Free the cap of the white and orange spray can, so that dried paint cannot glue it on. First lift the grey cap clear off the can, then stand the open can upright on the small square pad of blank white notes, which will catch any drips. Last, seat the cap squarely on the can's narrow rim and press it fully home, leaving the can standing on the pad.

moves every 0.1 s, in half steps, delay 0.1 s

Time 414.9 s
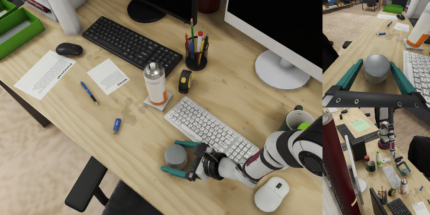C558 R490686323425553539546500589080

R500500500501500498475
hold
hold
hold
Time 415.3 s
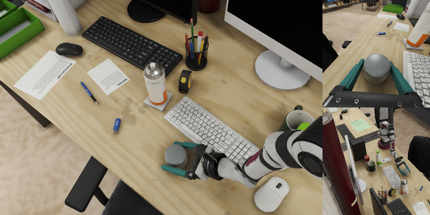C558 R490686323425554539546500589064

hold
hold
R500478500
R500454503
R496432510
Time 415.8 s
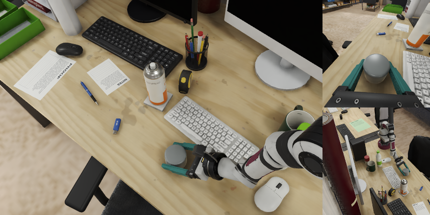C558 R490681324425554539546500589064

R493416523
R488412540
R485416553
R484424563
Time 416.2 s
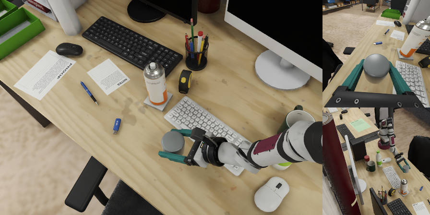C558 R488665330425554539546500589064

R482426569
R482428572
R482430572502502501500
R481432574
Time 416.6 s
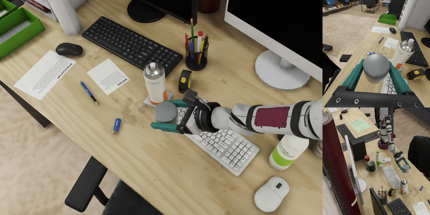C558 R484649345425554539546500589064

R478436577
R477442581
R476450585500500503500
R476460588
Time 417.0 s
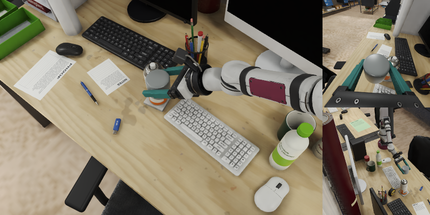C558 R480636361425554539546500589064

R476472585502500501500
R480486568
R486498546
R492502525
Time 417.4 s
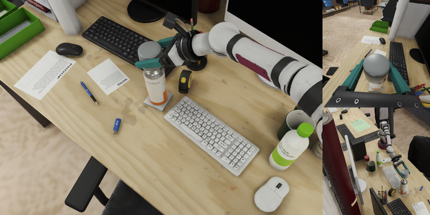C558 R476631378425554539546500589064

hold
hold
hold
hold
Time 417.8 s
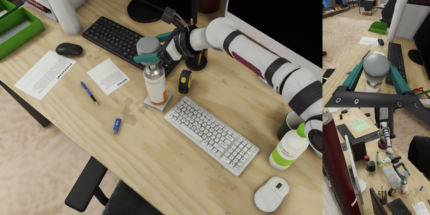C558 R475631380425553540547500588064

hold
hold
R498502499
hold
R500502500
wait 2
R504518501
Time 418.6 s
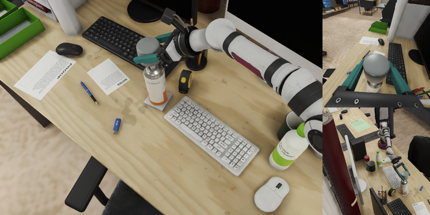C558 R475632380425553539546500589064

R506536502
R506544502
R503546503
R500542500
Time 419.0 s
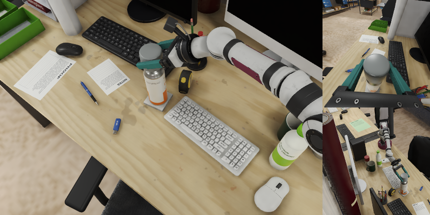C558 R476640380425553539546500589064

R500534500
R500524500
R501520498
R501520498
